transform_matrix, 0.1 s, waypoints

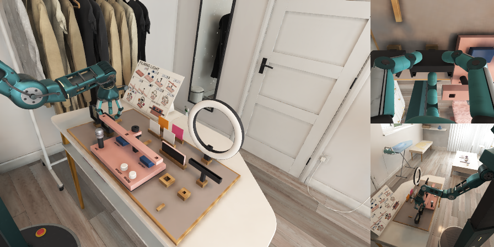R 217 496 121, 0 0 -100, 55 -83 0, 41, tips 0 -29 152, 25 14 153, -25 15 152. Base. Camera 739 -209 595, -18 84 -51, 96 27 11
matrix: 0.833 0.553 -0.001 0.217 0.553 -0.833 0.000 0.496 -0.001 0.000 -1.000 0.121; gripper: 0.041; thumb: 0.000 -0.029 0.152; index: 0.025 0.014 0.153; middle: -0.025 0.015 0.152
base: 0.000 0.000 0.000

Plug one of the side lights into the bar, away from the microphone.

matrix: 0.833 0.553 0.002 0.217 0.553 -0.833 0.005 0.496 0.004 -0.003 -1.000 0.115; gripper: 0.026; thumb: 0.000 -0.022 0.152; index: 0.017 0.010 0.153; middle: -0.019 0.011 0.152
